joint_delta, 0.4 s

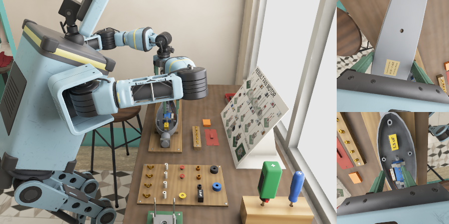R joints 126 31 -104 106 -86 79 20, 477 -118 76, -1 -1 -100, -81 59 0, 45. L joints 120 22 -87 75 -91 93 -114, 596 122 126, 0 0 -100, 22 -98 0, 100. Torso joints 376. Base. Camera -166 -1051 716, 49 72 -49, 83 -56 0

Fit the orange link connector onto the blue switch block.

R472491510311512512323500 L500500500500500501500490 B500500500
